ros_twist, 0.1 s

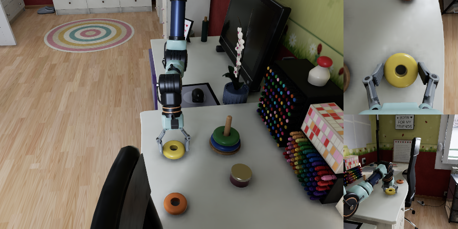R 507 -87 21, 43 0 -90, 0 -100 0, 80. Camera 1149 -179 705, -77 10 -63, 13 99 0

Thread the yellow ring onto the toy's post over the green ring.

twist: {linear: {x: -0.016, y: 0.112, z: 0.179}, angular: {x: 0.00, y: 0.00, z: 0.14}}
gripper: {position: 0.062}
